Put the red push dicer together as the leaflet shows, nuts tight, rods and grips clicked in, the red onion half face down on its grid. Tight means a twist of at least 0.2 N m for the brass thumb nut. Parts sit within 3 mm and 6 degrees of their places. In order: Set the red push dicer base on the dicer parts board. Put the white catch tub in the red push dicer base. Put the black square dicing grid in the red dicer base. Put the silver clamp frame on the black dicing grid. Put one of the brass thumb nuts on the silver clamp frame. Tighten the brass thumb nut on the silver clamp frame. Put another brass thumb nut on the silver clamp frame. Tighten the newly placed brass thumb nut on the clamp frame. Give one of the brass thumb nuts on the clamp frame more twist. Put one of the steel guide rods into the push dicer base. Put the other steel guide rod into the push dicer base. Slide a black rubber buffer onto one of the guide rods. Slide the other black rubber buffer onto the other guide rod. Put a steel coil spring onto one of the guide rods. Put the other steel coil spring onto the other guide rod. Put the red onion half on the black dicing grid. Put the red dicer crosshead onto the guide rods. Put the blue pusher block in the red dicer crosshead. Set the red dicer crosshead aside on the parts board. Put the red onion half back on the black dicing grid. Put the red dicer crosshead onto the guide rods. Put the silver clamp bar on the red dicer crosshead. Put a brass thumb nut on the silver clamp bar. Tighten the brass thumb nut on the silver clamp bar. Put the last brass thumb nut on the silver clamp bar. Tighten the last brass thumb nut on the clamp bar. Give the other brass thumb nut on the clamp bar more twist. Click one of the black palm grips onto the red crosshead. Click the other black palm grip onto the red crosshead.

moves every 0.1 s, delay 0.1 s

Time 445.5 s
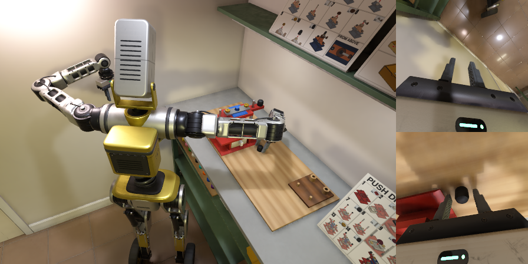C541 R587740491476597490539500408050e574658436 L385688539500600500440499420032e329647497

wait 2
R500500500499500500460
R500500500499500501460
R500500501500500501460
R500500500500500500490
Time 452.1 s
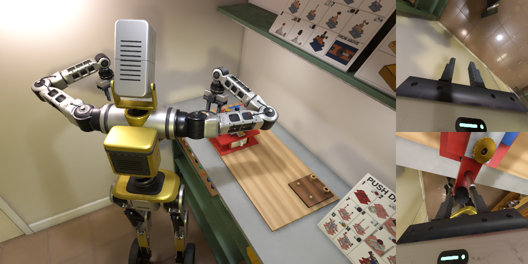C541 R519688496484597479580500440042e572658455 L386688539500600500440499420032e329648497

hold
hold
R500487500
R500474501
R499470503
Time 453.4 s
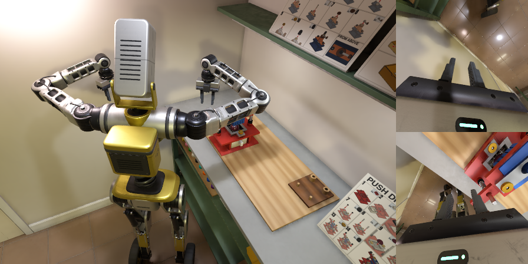C541 R513682519500600501599500487042e565649473 L385688539499600499440499420032e329648497

R489509536517470500500
R487509537517471502500
R486509537515473504500
R488508531510481503500
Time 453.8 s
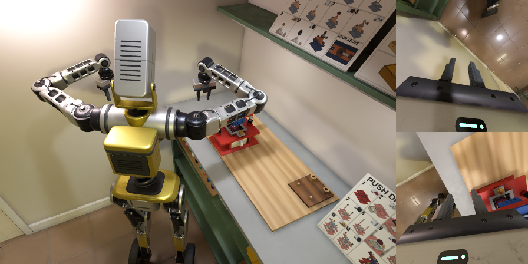C541 R508686535493597523595500530042e564652476 L385688539499600500440499420032e329648497

R492506523506490502500
R495504513
hold
hold
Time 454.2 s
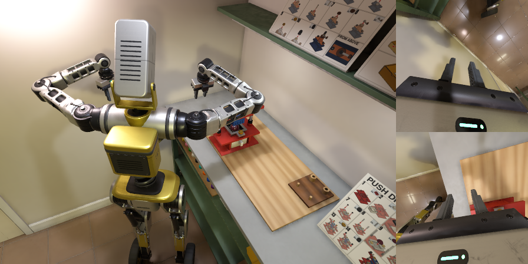C541 R505688541489596527592500539042e562654479 L385688539499600500440499420032e329648497

hold
hold
hold
hold
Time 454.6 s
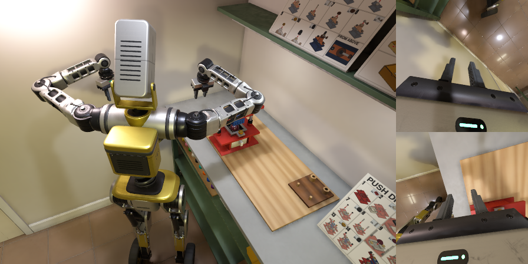C541 R505687541489596527592500539042e562654479 L385688539500600499440499420032e329648497

hold
hold
hold
hold
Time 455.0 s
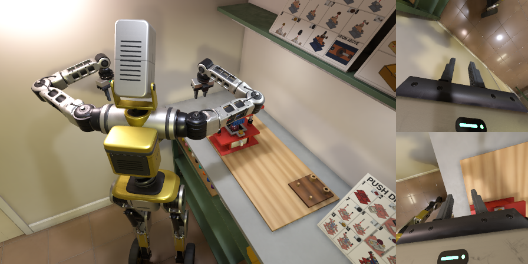C541 R505688541489596527592500539042e562654479 L385688539500600499440499420032e329648497

done
